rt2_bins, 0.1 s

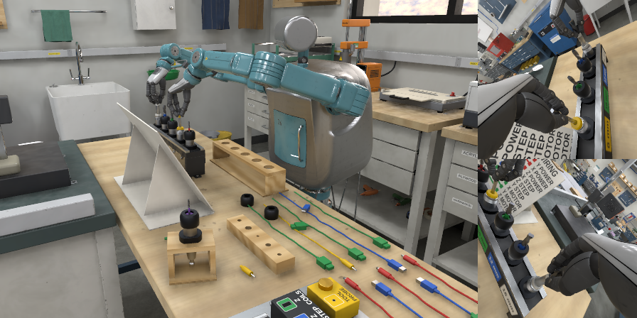R 504 -446 205, 1 1 -100, 91 42 2, 7, tips 15 34 124, 23 54 125, 7 58 126. L 504 -190 204, 2 -1 -100, -64 77 -2, 0, tips 15 -40 124, 24 -51 125, 7 -55 125. Base. Camera 1003 1122 521, -47 -82 -34, -87 50 0

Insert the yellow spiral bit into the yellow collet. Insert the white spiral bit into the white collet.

0 128 128 124 128 128 128 255 128 128 128 128 128 128 128 128 128 128 128 124 128 128 128 255 128 128 128 128 128 128 128 128 128 128 128 128
